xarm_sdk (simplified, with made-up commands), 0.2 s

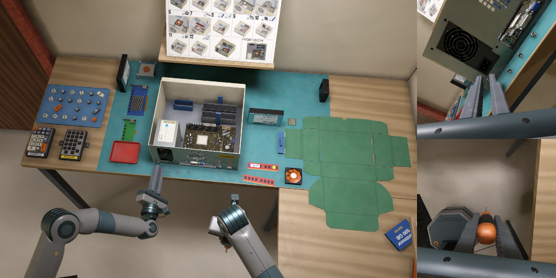R 497 -403 1066, 0 1 -100, -19 -98 -1, 29. L 804 -92 882, 100 -1 -9, -7 -64 -76, 14. Base. Camera 200 -381 2401, 45 6 -89, 10 -99 -1
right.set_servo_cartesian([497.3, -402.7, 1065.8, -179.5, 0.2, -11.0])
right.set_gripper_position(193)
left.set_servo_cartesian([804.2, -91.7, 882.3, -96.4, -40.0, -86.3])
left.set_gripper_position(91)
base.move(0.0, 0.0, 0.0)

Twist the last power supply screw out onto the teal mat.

right.set_servo_cartesian([497.4, -402.5, 1066.0, -179.6, 0.2, -11.0])
right.set_gripper_position(134)
left.set_servo_cartesian([815.3, -91.7, 880.5, -95.8, -39.9, -86.7])
base.move(0.0, 0.1, 0.0)
